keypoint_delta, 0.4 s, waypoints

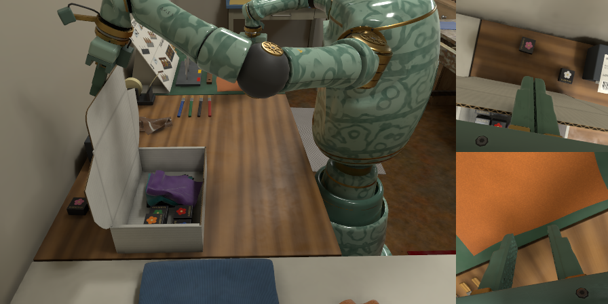R 98 535 1429, 0 100 1, 98 0 -22, 35. L -278 312 684, -43 90 -1, -1 0 100, 0. Base. Camera 648, 0 57 82, 100 0 0

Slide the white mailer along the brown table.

R500500500 L504501500500500506500500496 B500500500
